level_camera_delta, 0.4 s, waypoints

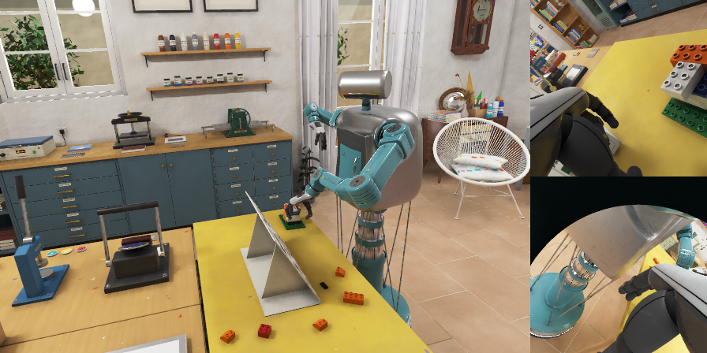R 294 465 1851, -1 100 0, 25 0 -97, 96, tips 15 -12 123, 21 106 124, 4 106 125. L 117 661 1327, 0 100 0, 99 0 -10, 38, tips 16 -10 116, 16 -84 119, 6 -44 74. Base. Camera 756, -2 33 95, 100 5 0

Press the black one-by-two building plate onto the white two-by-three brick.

R500500500500500500500t500500500i500500500 L517518386500538499488t501492490i500509489m500500500 B500500500
